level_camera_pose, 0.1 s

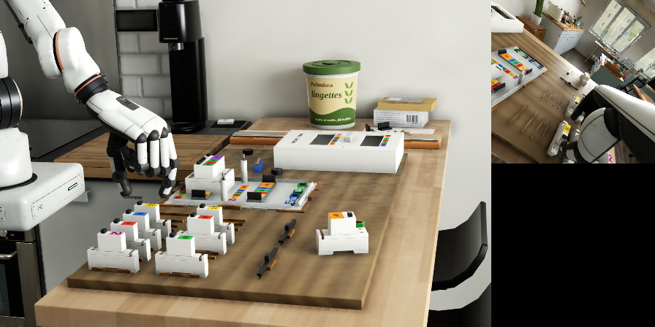R -206 425 1483, 0 100 1, 97 0 -25, 33, tips 21 28 177, 22 104 178, 9 62 105, -14 57 94, -31 56 85. Base. Camera 544, -1 25 97, 100 4 0
R448606621500600501597500475033t500500500i500500500m500500500r500500500l500500500 B500500500

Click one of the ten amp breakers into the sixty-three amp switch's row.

R449607621500600501597500474033i500499500
